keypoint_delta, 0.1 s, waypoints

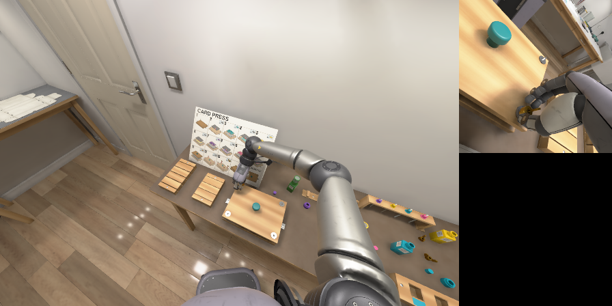R 53 622 350, 1 100 1, -58 1 -81, 16, tips 13 26 104, 20 54 105, 6 54 105, -8 34 55. Base. Head -5 49. Camera 1493, 0 75 66, 100 0 0

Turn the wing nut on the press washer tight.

R500500500506500482490499517t501501500i500500500m500498499r500500499 B500500501 E503499
